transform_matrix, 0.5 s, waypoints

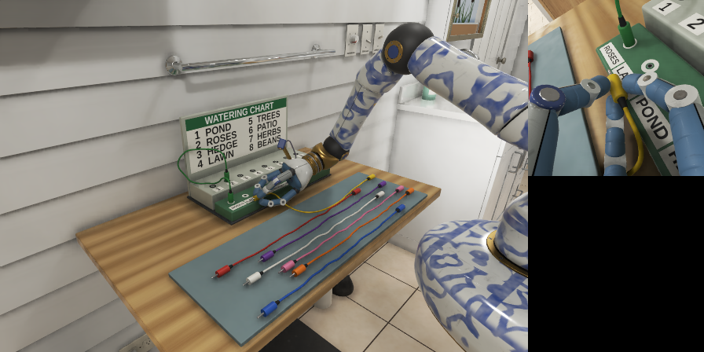R 575 220 45, 8 94 -34, 59 -32 -74, 13, tips 0 -15 147, 14 7 147, -11 5 148. Base. Camera -53 631 446, 76 -50 -42, -56 -83 -1
matrix: 0.803 0.591 0.079 0.575 0.144 -0.321 0.936 0.220 0.578 -0.740 -0.343 0.045; gripper: 0.013; thumb: 0.000 -0.015 0.147; index: 0.014 0.007 0.147; middle: -0.011 0.005 0.148
base: 0.000 0.000 0.000

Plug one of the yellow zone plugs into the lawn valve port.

matrix: 0.801 0.594 0.080 0.569 0.147 -0.325 0.934 0.219 0.581 -0.736 -0.347 0.053; gripper: 0.000; thumb: 0.000 -0.002 0.141; index: -0.002 -0.001 0.138; middle: 0.005 -0.002 0.138
